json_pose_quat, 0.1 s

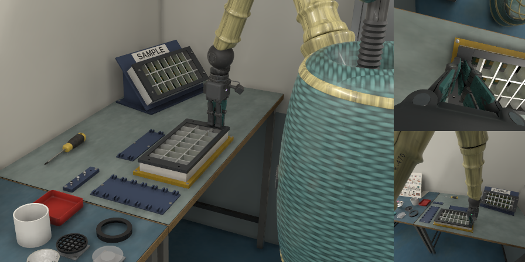R 434 -619 70, 3 0 -100, 31 95 1, 8. Base. Camera 185 1008 790, 17 -89 -42, -98 -20 2
{"arm": {"position": [0.434, -0.619, 0.070], "rotation": [0.016, 0.156, 0.988, 0.001], "gripper": 0.008}, "base": [0.000, 0.000, 0.000]}

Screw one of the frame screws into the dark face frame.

{"arm": {"position": [0.429, -0.626, 0.069], "rotation": [0.015, 0.396, 0.918, -0.002], "gripper": 0.000}}
